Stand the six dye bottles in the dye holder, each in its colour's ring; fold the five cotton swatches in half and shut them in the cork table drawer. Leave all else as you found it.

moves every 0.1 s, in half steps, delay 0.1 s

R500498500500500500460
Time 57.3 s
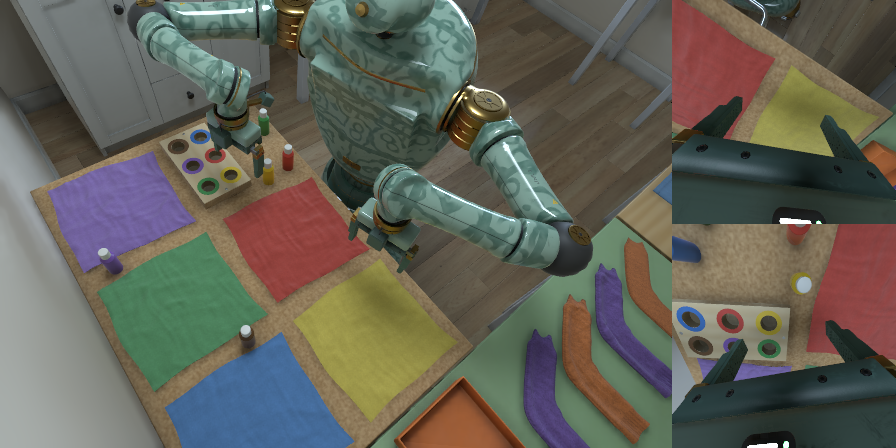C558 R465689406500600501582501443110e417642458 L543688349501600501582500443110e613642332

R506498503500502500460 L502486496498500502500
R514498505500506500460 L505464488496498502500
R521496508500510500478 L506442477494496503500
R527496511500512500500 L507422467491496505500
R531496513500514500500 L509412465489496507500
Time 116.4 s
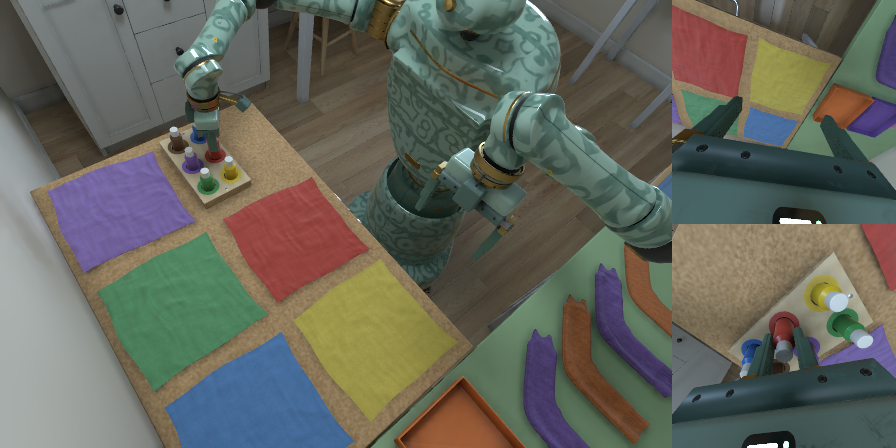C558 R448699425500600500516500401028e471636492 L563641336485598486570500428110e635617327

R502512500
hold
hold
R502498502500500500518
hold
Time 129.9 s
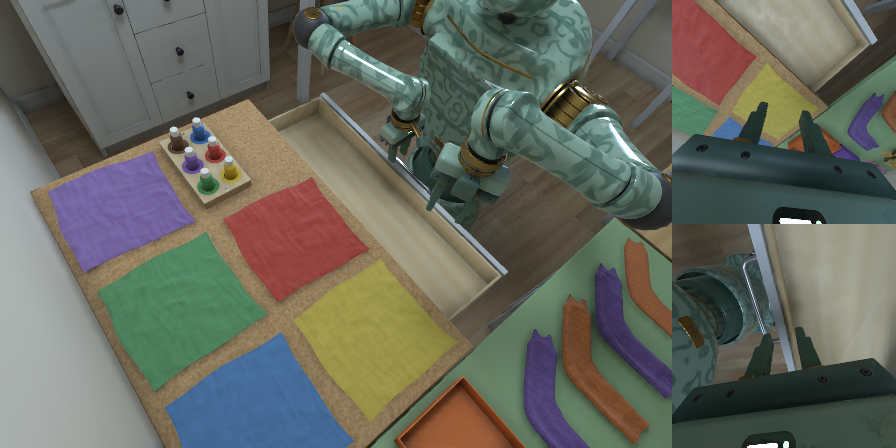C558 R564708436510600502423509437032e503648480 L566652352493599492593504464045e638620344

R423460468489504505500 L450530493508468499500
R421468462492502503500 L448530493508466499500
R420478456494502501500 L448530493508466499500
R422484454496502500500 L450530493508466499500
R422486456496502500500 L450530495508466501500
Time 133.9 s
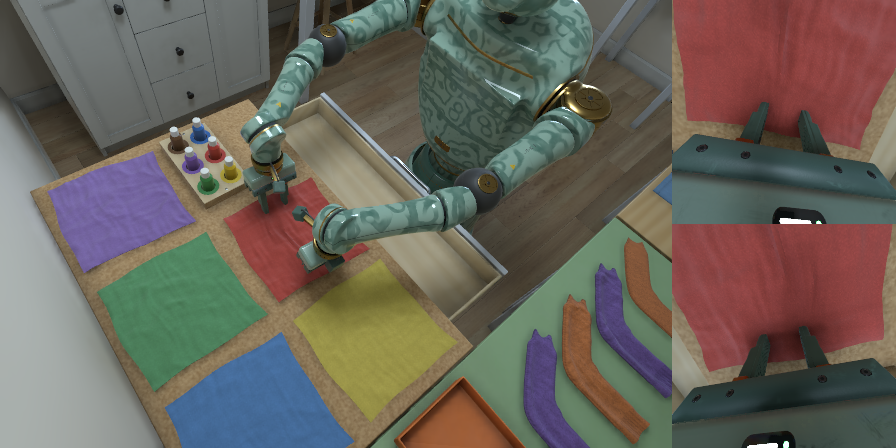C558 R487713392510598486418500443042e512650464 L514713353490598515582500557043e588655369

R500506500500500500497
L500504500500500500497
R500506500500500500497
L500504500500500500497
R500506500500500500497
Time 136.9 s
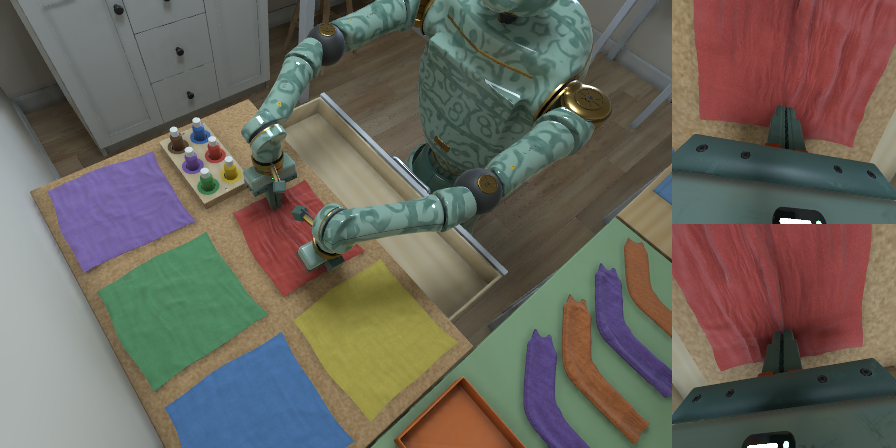C558 R487713392510598485418500443002e512650465 L514713353490598514582500557002e588655369

L500504500500500498505
R500494502500500500505 L502494500
R500480502 L502478500
R502458502 L504456500
R504440502 L504440502
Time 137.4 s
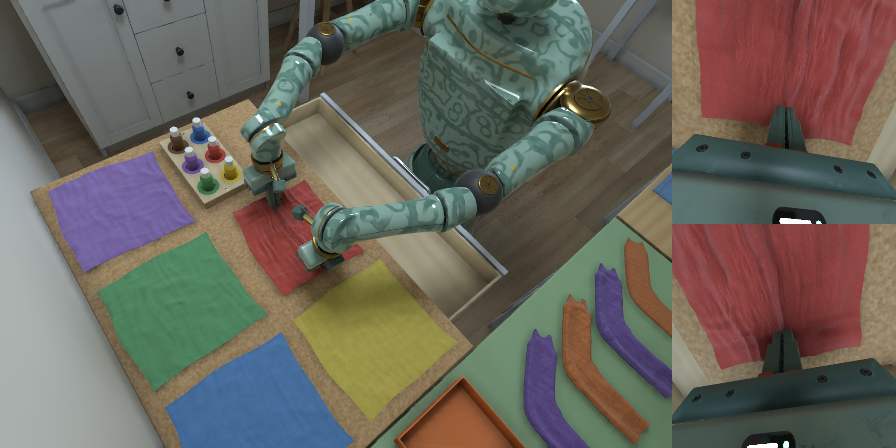C558 R487710392510598486418500443002e511647466 L514710353490598514582500557002e589653368

R506436505 L508436505
R507436509 L511436509
R511438513500498500500 L517438514500498500500
R514438517500494500500 L520440518500496500500e525484472
R518442522 L524444522500494500500
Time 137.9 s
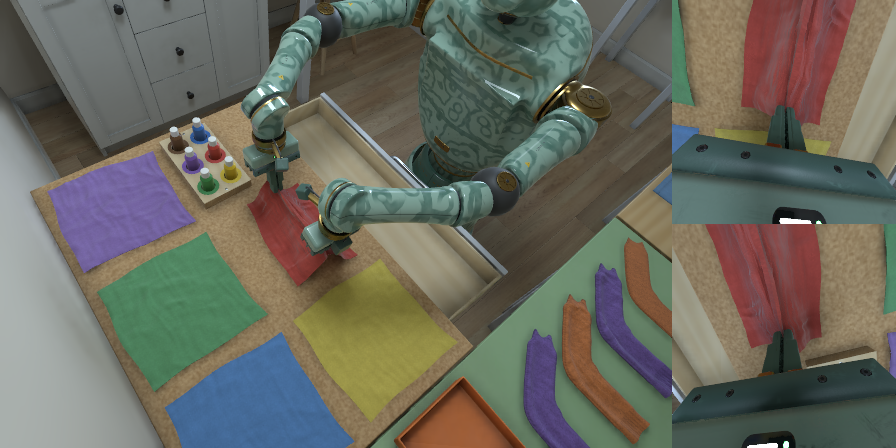C558 R488695394510598485418500442002e509639469 L516695355490598514582500558002e593646363

R520448524502496498500 L528446525
R520452522502494500500 L528450525500496498500
R518456520 L526456523
R512466517500498500500 L520466518500496500500
R509476513500498498500 L515476513
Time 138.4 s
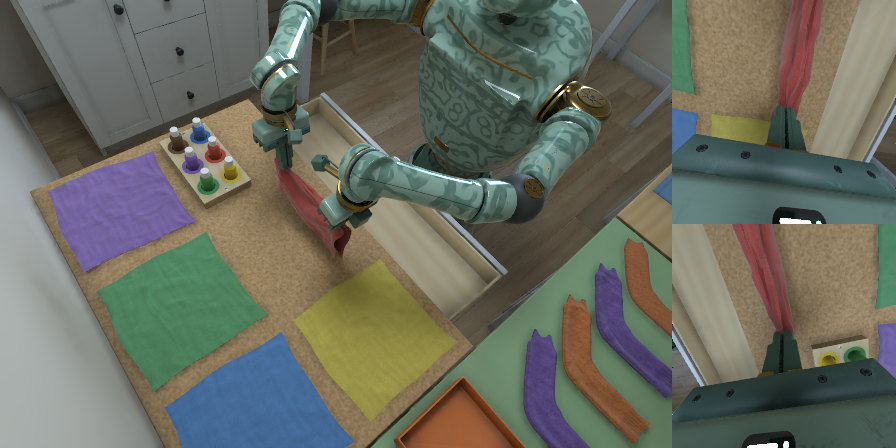C558 R494680400510599486421500439002e505630478 L523680362489599513579500561002e600641356

R505486507 L509484507
hold
hold
R500500502
hold
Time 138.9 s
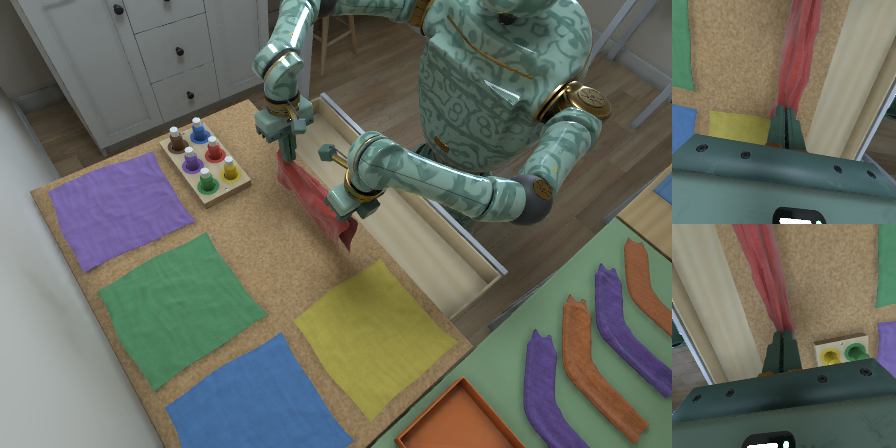C558 R495677401511598486422500438002e505629478 L525677363489598513578500562002e601640355

hold
hold
hold
hold
hold
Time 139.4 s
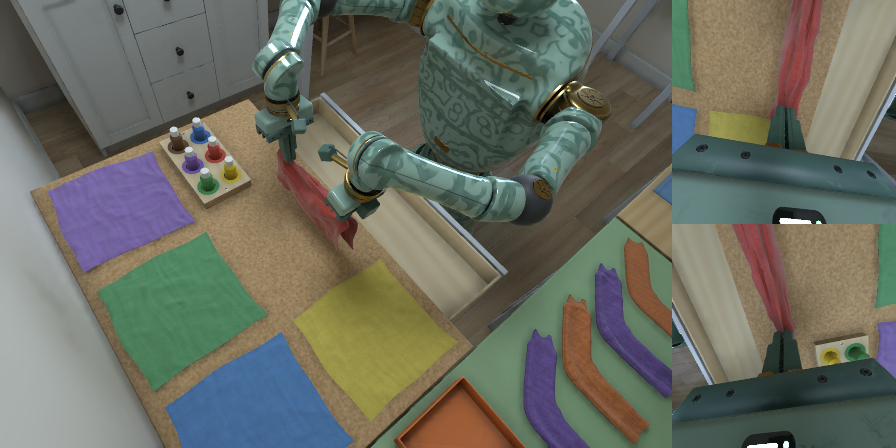C558 R495677401511598486422500438002e505629478 L525677363489598513578500562002e601640355

hold
hold
hold
hold
hold
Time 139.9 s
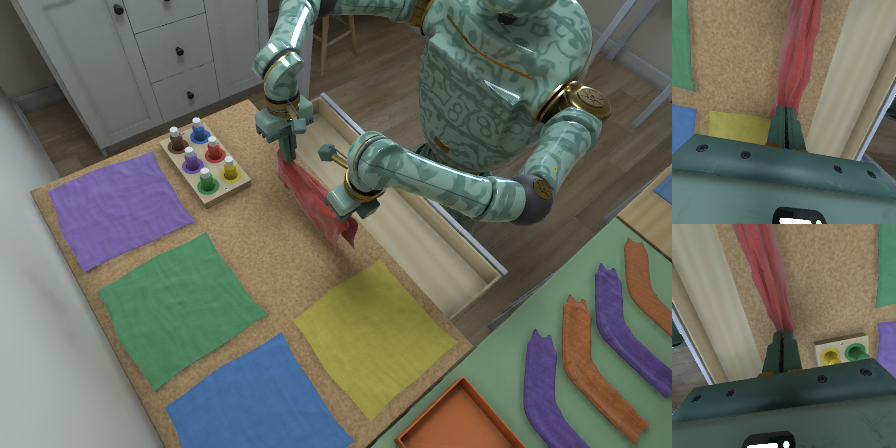C558 R495677401511598486422500438002e505629478 L525677363489598513578500562002e601640355

hold
hold
hold
hold
hold
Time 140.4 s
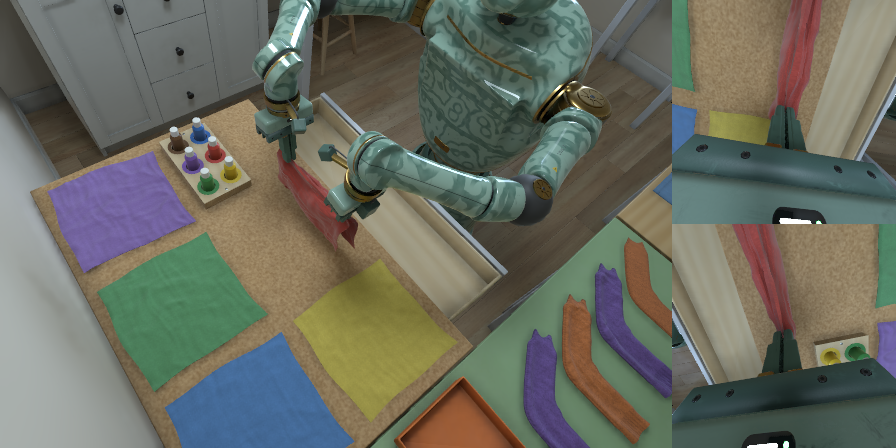C558 R495677401511598486422500438002e505629478 L525677363489598513578500562002e601640355

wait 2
R509502509e493510509 L511502509
R520502518 L522502518
R532502527 L534502525
R541502534 L541504530
R545504536 L545506535
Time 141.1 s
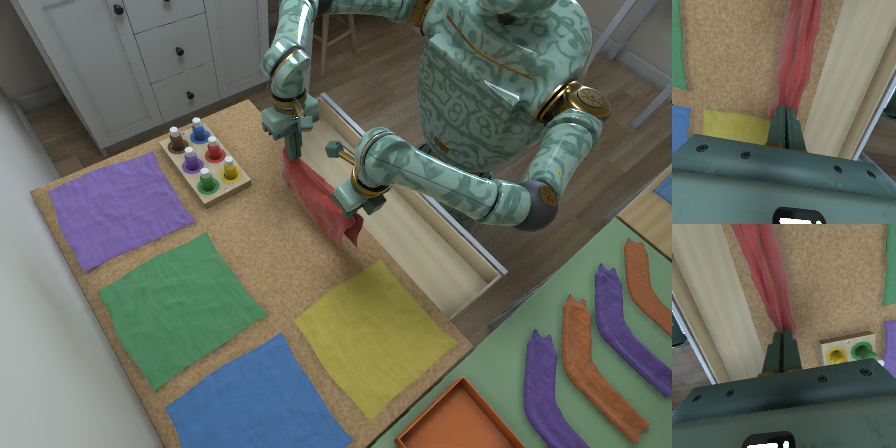C558 R499678404511598486421500438002e503630483 L529678367488598513578501562002e605642353

R545504536 L547506535
R543506536 L545504535
R543508536 L545506535e523522488
R541514534 L543514532
R537522530 L539524530
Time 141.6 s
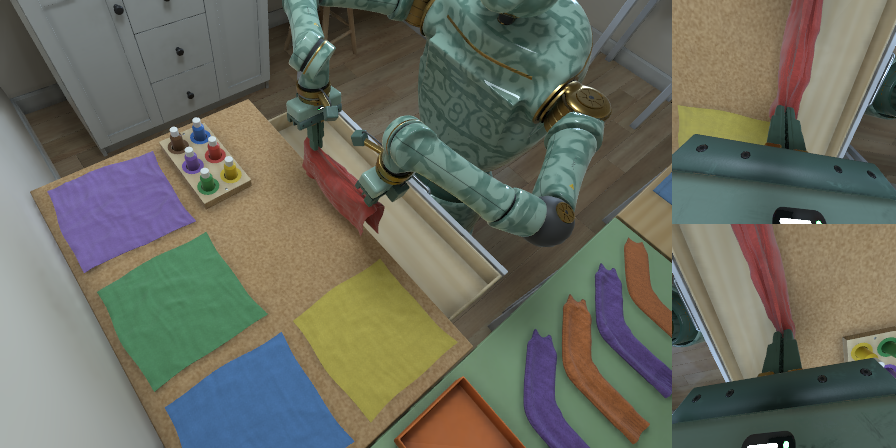C558 R511679414511598486422500438002e499631493 L540679376488598513578501562002e613646348

R530536525 L532536523
R522544518 L523544516
R515552513 L515552512
R509554509 L511554507
R507554507 L508554505
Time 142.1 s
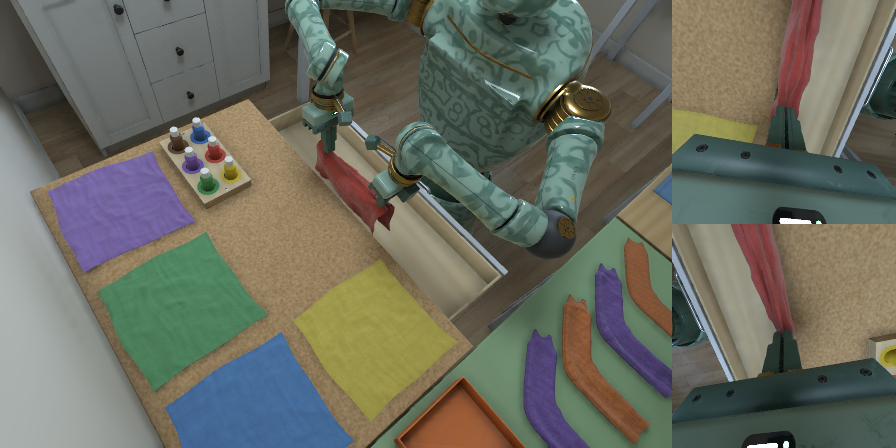C558 R518689419511598486422500438002e497637497 L548689382489598513579500562002e618654346

R509556507 L509554507
R511554511 L511554509
R515552513 L515552512
R520550518 L521550516
R524546520 L524546518
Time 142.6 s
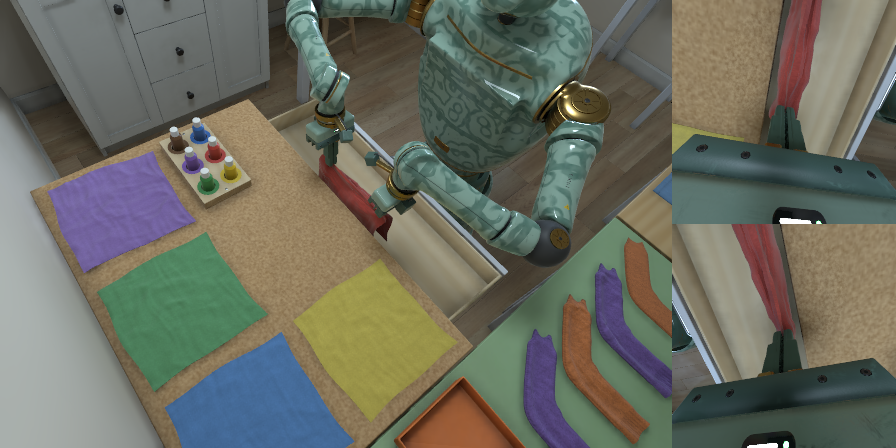C558 R521704422511598486422500438002e497645499 L551704384489598513579500562002e621663346

R528544523 L528544521e522536504
R530542525 L530542523
R530540525 L532540525
R530538525 L532538525
R532540525 L532538523
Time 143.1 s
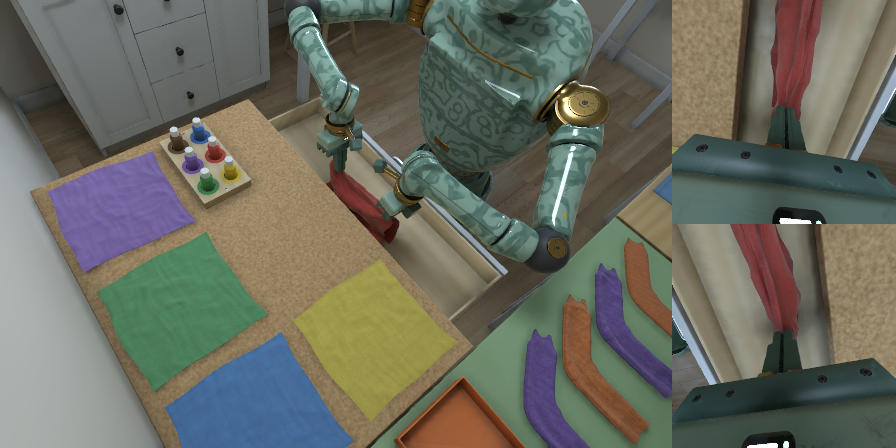C558 R528716427511598486422500438002e497652502 L558716390489598513579500562002e626671347

R532538527 L532538523
R532538527 L532538525
R534538527 L534538525
R534536527 L534536525
R534534527 L535534528
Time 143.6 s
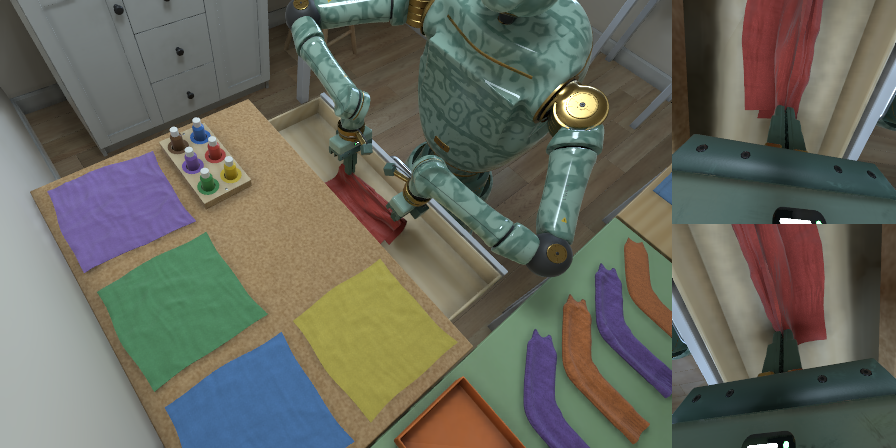C558 R537726434511598486422500438002e497659504 L566726397489598513579501562002e632678349

R534530527 L534528525
R530524525 L530522523
R524516520 L524516518
R517512516 L519512514
R509506509 L511508507502498500500
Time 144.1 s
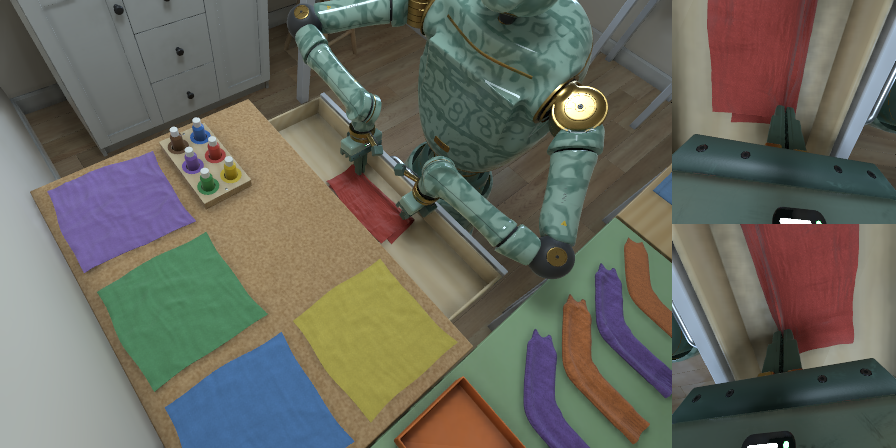C558 R545733441511598486422500438002e498664506 L575733403489599513579501562002e636682350

hold
R502502502 L500500500
hold
hold
hold
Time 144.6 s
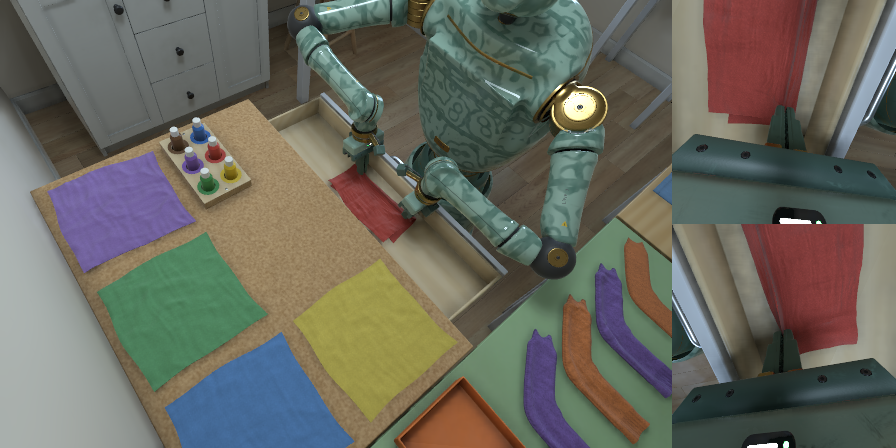C558 R546734442511598486422500438002e499665506 L576734404489598514578500562002e638683350

hold
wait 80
R507498507507500493500 L508500505505500490500
R513498511512500485500 L515500510512500483500
R515500513514500483500 L517498512514502481500
R515500513514500483500 L517498512512502483500
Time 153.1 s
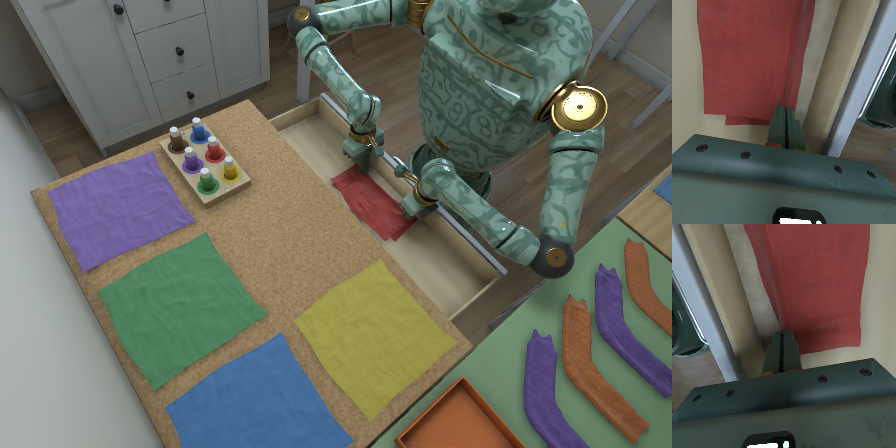C558 R548734443518598492422509438002e499665506 L577734406496598520578491562002e637683350

R511498509 L511498507507500489500
hold
R500498502502500500500
hold
hold
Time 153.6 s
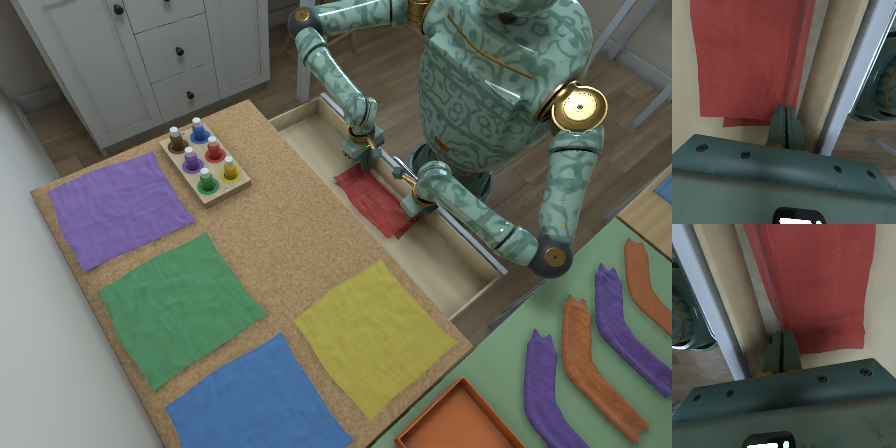C558 R550734444524597497423517439002e499666506 L579734407503597524577483561002e636683351

R492488495498498502500 L494488495498500502500
R485476488498498504500 L485476488498500504500
R476462482495500508500 L478464482495500506500e489484493
R470454477495500508500 L472456475493500507500e485480492
R468452477495500508500 L468450475491500509500
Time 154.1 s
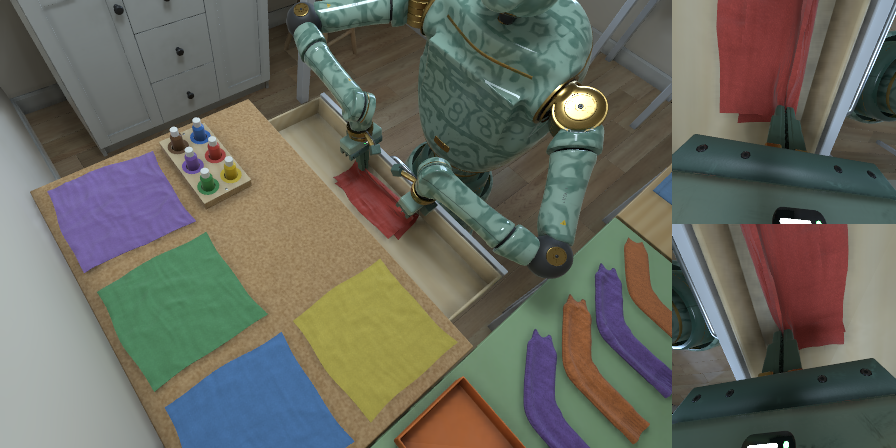C558 R546728441521598494422513438002e498662505 L575728404499598522578487562002e635681350

R466452475493500509500 L470452475493500507500
R468452475493500509500 L470452475493500507500
R468452475493500509500 L470452473493500507500
R466452475495500508500 L468452473493500507500
R466454475495500506500 L466454473493500505500
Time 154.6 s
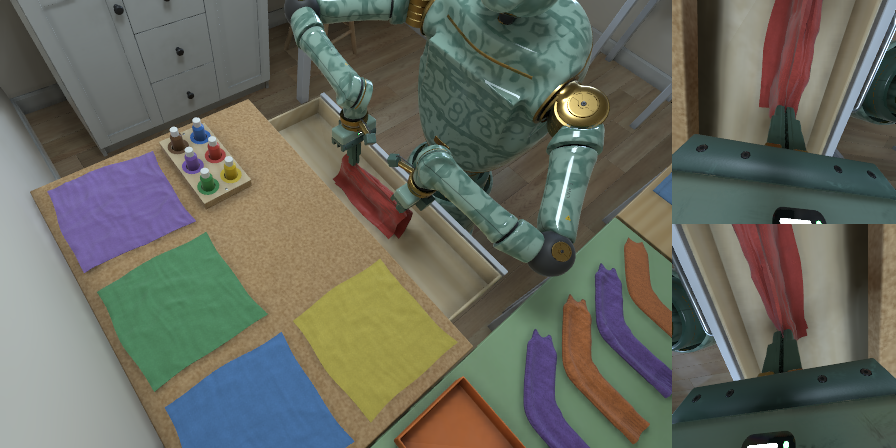C558 R536715434513598488422503438002e497653504 L566715397491598516578497562002e630673347

R466456473 L466458473496500504500
R463460472500500502500 L465462470
R459470470 L461468468
R457480468500500502500 L459478466
R459496468 L459496466
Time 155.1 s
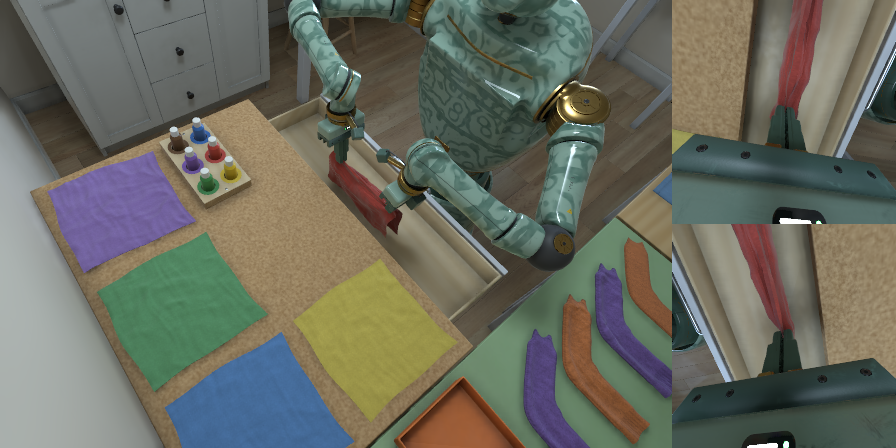C558 R526705426512598487422501438002e496647502 L556705388489598514578500562002e624665346

R465506472 L465508470
R472510479 L474510477
R481508486 L481508484
R490506495 L491504491
hold
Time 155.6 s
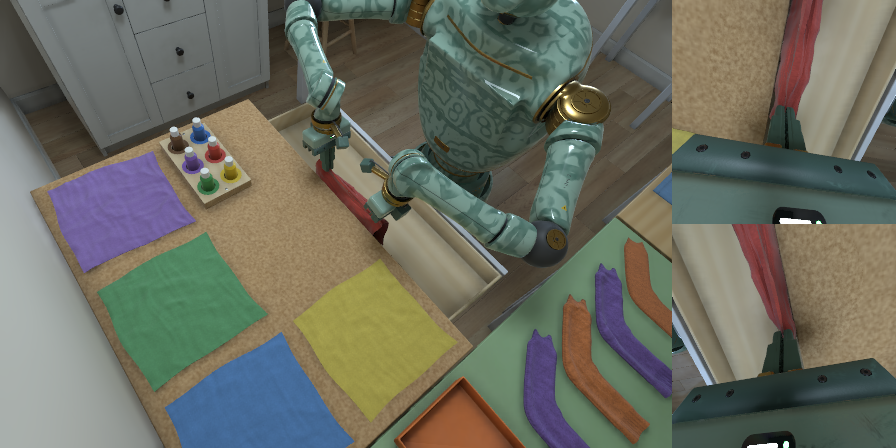C558 R518706420511598486422500438002e497646497 L548706382489598514578500562002e620664347

hold
R500500502
hold
hold
hold
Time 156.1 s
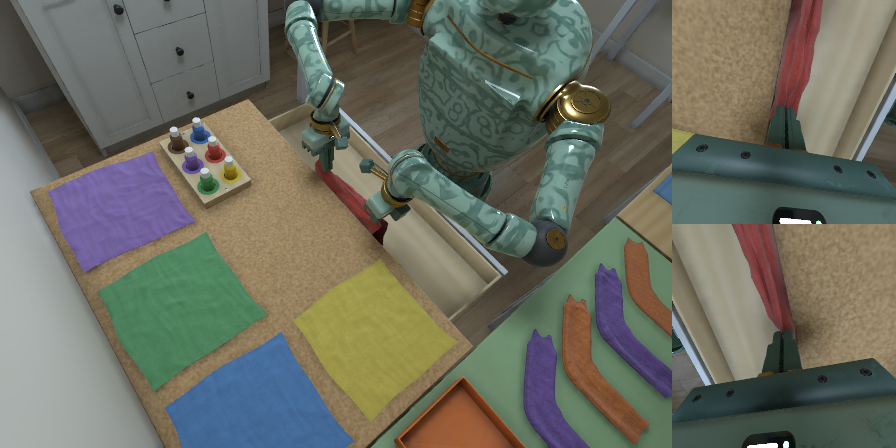C558 R518706420511598486422500438002e497647497 L548706382489598514578500562002e620664347

hold
hold
hold
hold
hold
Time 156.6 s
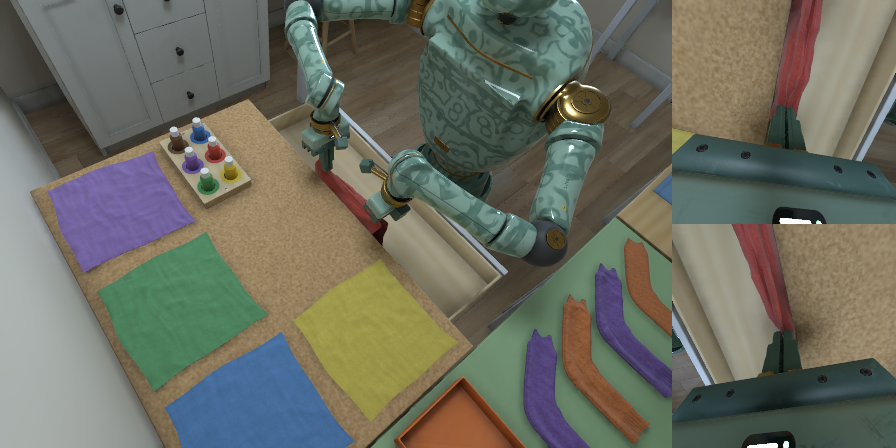C558 R518706420511598486422500438002e497647497 L548706382489598514578500562002e620664347

hold
hold
hold
R506510505 L508510505
R513520509 L513520509e508520503
R520528518 L521526514
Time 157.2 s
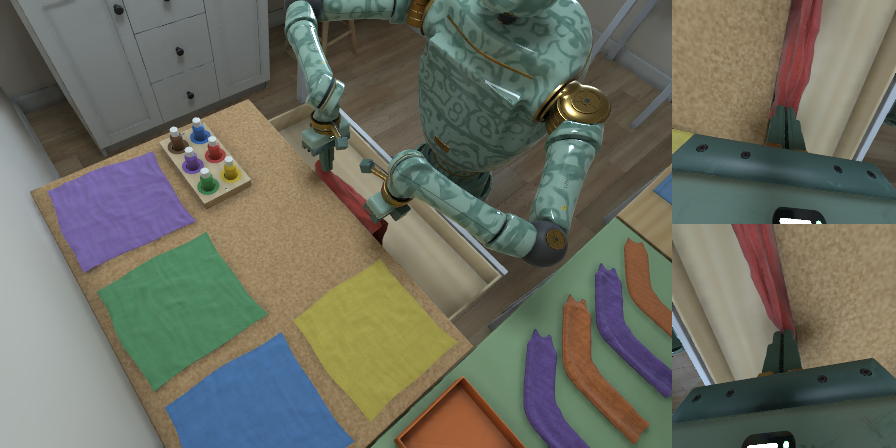C558 R518707420511598486422500438002e497647497 L548707383489598514578500562002e620664347

R528528525 L528528521
R534522527 L534524527
R537518530 L537518530
R537518532 L539516530
R535518532 L537516528
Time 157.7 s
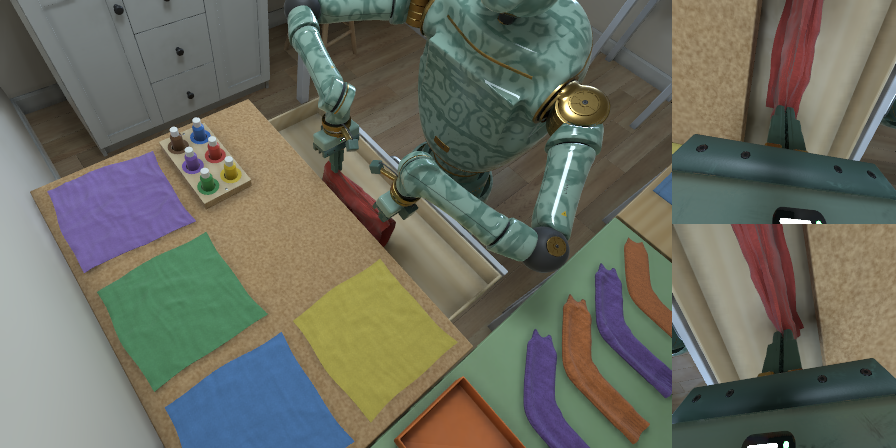C558 R526714426511598486422500438002e497651501 L556714388489598514578500562002e625670347

R537520530502500498500 L537520528502500496500
R535522528504500496500 L537522528
R535526530504500496500 L537526528503500494500
R533528529502500496500 L534528525505500494500
R532530527502500496500 L532530525505500494500
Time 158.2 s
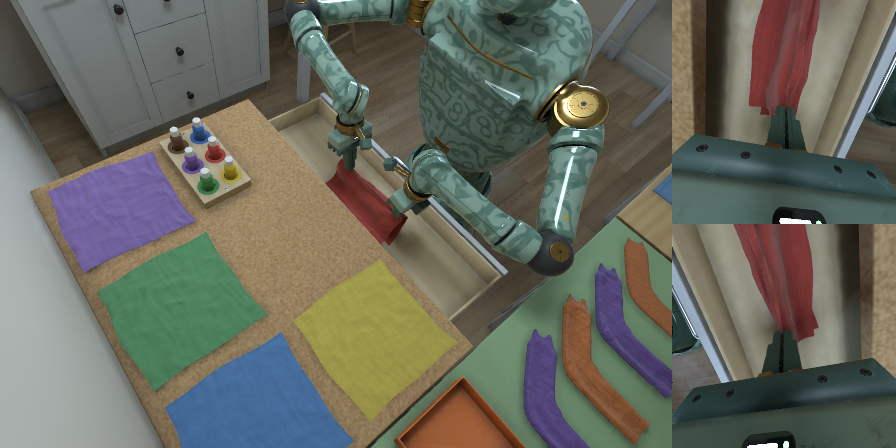C558 R536719433513598488422503438002e497655504 L566719396491598515578498562002e630674347

R532532525505500494500 L532530525
R530534525505500494500 L532532523502500496500
R530534525504500496500 L530534521505500494500
R526532523504500496500 L524532518e515526512
R520530518 L523528516502500496500
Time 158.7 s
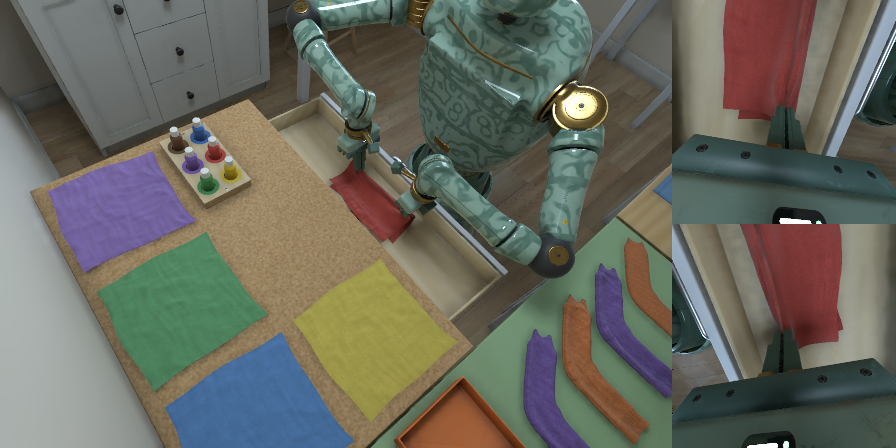C558 R545729441517598491422508438002e498662505 L574729403495598519578492562002e635681350

R517522514502500498500 L519522514
R513514511 L513516509
R507508507 L508508505500500498500
hold
hold
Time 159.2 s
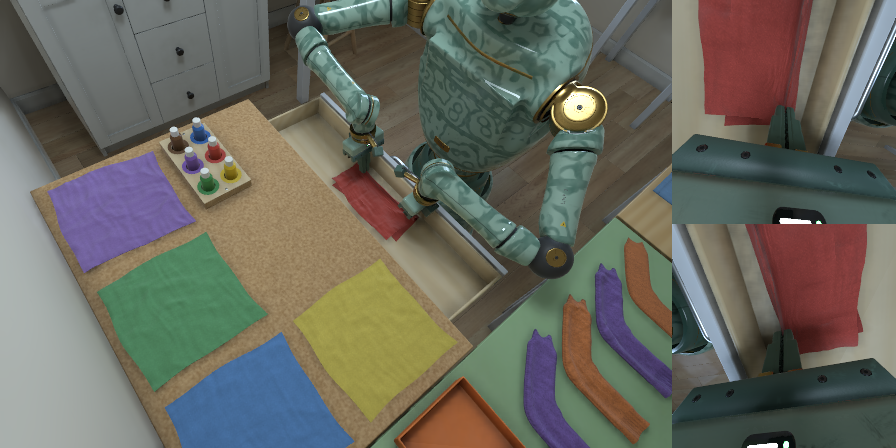C558 R548733443519598492422510438002e499665506 L578734406497598520578490562002e637684351

hold
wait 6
R500500502502500500522 L500498498500500500522
hold
hold
hold
